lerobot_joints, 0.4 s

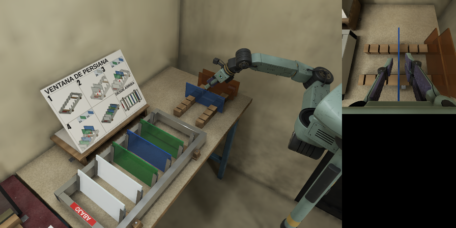R joints 70 97 -72 119 -96 73 37, 763 -33 158, 57 15 -81, 26 -96 0, 30. Torso joints 618. Camera 67 791 890, 58 -47 -67, -62 -78 2
{"j1.pos": 70.0, "j2.pos": 97.3, "j3.pos": -71.9, "j4.pos": 118.7, "j5.pos": -96.1, "j6.pos": 73.0, "j7.pos": 37.1, "grip.pos": 25, "t1.pos": 617.5}

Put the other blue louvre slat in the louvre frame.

{"j1.pos": 67.6, "j2.pos": 93.8, "j3.pos": -78.8, "j4.pos": 117.7, "j5.pos": -103.1, "j6.pos": 69.2, "j7.pos": 38.3, "grip.pos": 25, "t1.pos": 617.5}
